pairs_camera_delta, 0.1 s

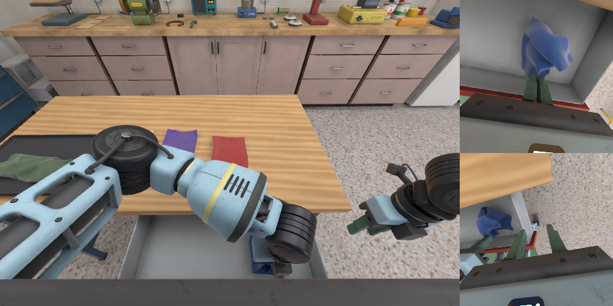R 316 181 420, -14 65 75, 99 9 10, 41. L 106 271 452, 1 67 75, 100 0 -1, 5. Base. Head 0 49. Camera 1356, 0 -66 -75

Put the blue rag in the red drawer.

L: position x=-20 y=-10 z=-10 rotation rx=-0.1 ry=-0.1 rz=+0.1 grip=+1 | base forward=+0 left=+0 turn_left=+0.0
